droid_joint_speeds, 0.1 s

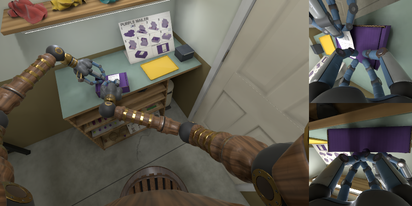R joints 2 30 -70 93 -35 -78 26, 725 182 957, 93 2 -38, 25 72 65, 1, tips 0 -12 179, 14 -1 177, 1 8 177, -11 -1 177. L joints 52 66 -85 73 98 -72 -23, 790 266 950, 7 -57 -82, -77 48 -41, 24, tips 0 22 178, 22 0 179, 0 -22 179, -22 -1 179. Torso joints 414. Base. Head -7 57. Camera 104 -6 1645, 53 -7 -84, -13 -99 0

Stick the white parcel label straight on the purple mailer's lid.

[0.01, -0.01, -0.01, 0.02, -0.01, 0.00, 0.00, 1.00, 0.000, 0.000, 0.000, 0.000, 0.000, 0.000, 0.000, 0.000, 0.000, 0.000, 0.000, 0.000, -0.14, 0.13, 0.08, 0.00, 0.09, -0.13, 0.00, 0.80, 0.000, 0.000, 0.000, 0.000, 0.000, 0.000, 0.000, 0.000, 0.000, 0.000, 0.000, 0.000, 0.004, 0.000, 0.000, 0.00, 0.00, 0.00]
